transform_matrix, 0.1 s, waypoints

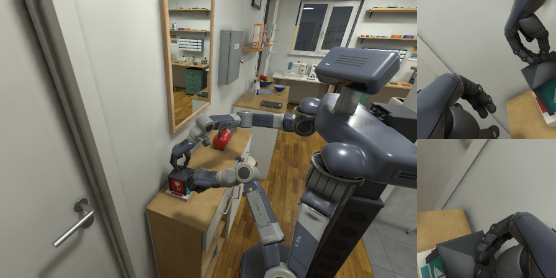R 614 34 150, 3 1 -100, 82 57 3, 14, tips 15 32 125, 24 61 125, 6 61 125, -10 43 56, -22 42 51. L 499 165 167, 42 -5 -91, -91 -1 -42, 17, tips 15 -31 124, 24 -62 125, 7 -63 125, -10 -40 66, -21 -39 60. Base. Camera 318 698 712, 21 -84 -49, -96 -26 3
right matrix: -0.574 0.818 0.026 0.614 0.819 0.574 0.010 0.034 -0.007 0.027 -1.000 0.150; gripper: 0.014; thumb: 0.015 0.032 0.125; index: 0.024 0.061 0.125; middle: 0.006 0.061 0.125; ring: -0.010 0.043 0.056; little: -0.022 0.042 0.051
left matrix: -0.012 -0.908 0.418 0.499 -0.999 -0.011 -0.053 0.165 0.053 -0.418 -0.907 0.167; gripper: 0.017; thumb: 0.015 -0.031 0.124; index: 0.024 -0.062 0.125; middle: 0.007 -0.063 0.125; ring: -0.010 -0.040 0.066; little: -0.021 -0.039 0.060
base: 0.000 0.000 0.000

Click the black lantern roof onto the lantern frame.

right matrix: -0.573 0.819 0.025 0.612 0.819 0.573 0.009 0.034 -0.007 0.025 -1.000 0.171; gripper: 0.024; thumb: 0.015 0.026 0.125; index: 0.024 0.068 0.125; middle: 0.006 0.068 0.125; ring: -0.010 0.042 0.056; little: -0.021 0.041 0.051
left matrix: -0.012 -0.909 0.417 0.499 -0.999 -0.010 -0.050 0.165 0.050 -0.417 -0.908 0.167; thumb: 0.015 -0.030 0.124; index: 0.024 -0.063 0.125
base: 0.000 0.001 0.001
